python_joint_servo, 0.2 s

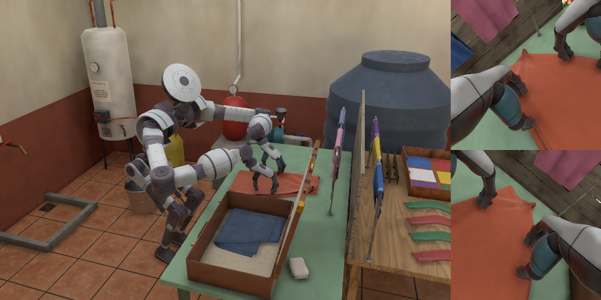R joints 115 49 -80 113 58 -69 49, 767 -118 34, -1 0 -100, 95 32 -1, 64, tips 21 16 153, 30 101 155, 6 100 155. L joints 110 42 -73 119 47 -90 71, 731 74 43, 0 0 -100, -100 0 0, 65, tips 21 -15 153, 30 -101 154, 6 -101 154. Torso joints 275. Base. Camera 1442 -1709 1114, -45 78 -44, 87 49 -2
right.servo_j([2.014, 0.858, -1.388, 1.976, 1.007, -1.207, 0.848])
right.gripper.move(0.064)
right.move_thumb(0.021, 0.016, 0.153)
right.move_index(0.030, 0.101, 0.155)
right.move_middle(0.006, 0.100, 0.155)
left.servo_j([1.922, 0.730, -1.277, 2.082, 0.812, -1.569, 1.243])
left.gripper.move(0.065)
left.move_thumb(0.021, -0.015, 0.153)
left.move_index(0.030, -0.101, 0.154)
left.move_middle(0.006, -0.101, 0.154)
torso.move(0.275)
base.move(0.000, 0.000, 0.000)

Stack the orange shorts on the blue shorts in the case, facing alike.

right.servo_j([1.996, 0.859, -1.393, 1.976, 0.987, -1.195, 0.853])
right.gripper.move(0.065)
right.move_thumb(0.021, 0.015, 0.153)
right.move_middle(0.006, 0.100, 0.154)
left.servo_j([1.902, 0.733, -1.285, 2.083, 0.790, -1.556, 1.249])
left.gripper.move(0.066)
left.move_thumb(0.022, -0.015, 0.153)
left.move_index(0.030, -0.101, 0.155)
